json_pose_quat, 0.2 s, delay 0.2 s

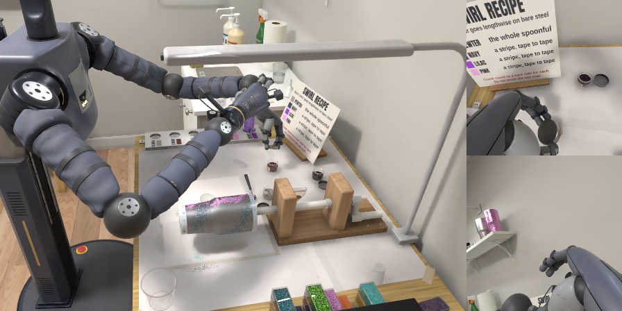R 594 13 352, 13 97 -18, 82 0 58, 55, tips 15 12 125, 23 82 126, 7 81 126, -10 40 66, -21 39 59. L 685 93 100, -3 -44 -90, -74 -59 31, 34, tips 16 -22 124, 24 -71 125, 7 -70 125, -10 -42 56, -22 -41 51. Base. Camera 458 -1023 811, 7 83 -56, 100 -6 3
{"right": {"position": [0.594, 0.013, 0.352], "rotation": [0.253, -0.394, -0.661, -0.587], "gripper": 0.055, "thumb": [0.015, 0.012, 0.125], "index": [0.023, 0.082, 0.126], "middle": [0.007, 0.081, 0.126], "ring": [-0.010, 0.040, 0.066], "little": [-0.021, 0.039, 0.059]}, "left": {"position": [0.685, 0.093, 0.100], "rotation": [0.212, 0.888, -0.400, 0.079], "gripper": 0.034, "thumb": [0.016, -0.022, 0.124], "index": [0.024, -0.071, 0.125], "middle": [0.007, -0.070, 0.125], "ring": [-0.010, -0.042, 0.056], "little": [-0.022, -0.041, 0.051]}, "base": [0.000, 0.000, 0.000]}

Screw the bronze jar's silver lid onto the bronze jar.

{"right": {"thumb": [0.015, 0.011, 0.125], "index": [0.024, 0.082, 0.126], "ring": [-0.010, 0.041, 0.066]}, "left": {"position": [0.692, 0.095, 0.073], "rotation": [0.142, 0.901, -0.406, 0.065], "gripper": 0.019, "thumb": [0.017, -0.036, 0.121], "index": [0.023, -0.063, 0.123], "middle": [0.006, -0.064, 0.123], "little": [-0.021, -0.041, 0.051]}}
